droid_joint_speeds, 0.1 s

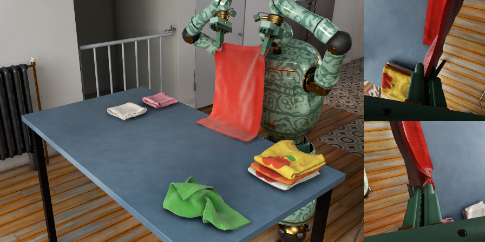R joints 140 38 -55 109 -117 137 119, 440 -132 1140, 35 30 -89, 93 0 37, 3. L joints 164 32 -82 102 -110 137 -65, 436 125 1154, 38 0 -92, -92 1 -38, 3. Torso joints 121. Base. Camera 1760 1159 1553, -59 -70 -40, -76 64 0

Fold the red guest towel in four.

[0.28, -0.04, -0.09, -0.20, -0.10, 0.00, -0.19, 0.97, 0.21, -0.05, -0.05, -0.17, -0.13, -0.03, -0.13, 1.00, 0.000, 0.000, 0.000, 0.00]
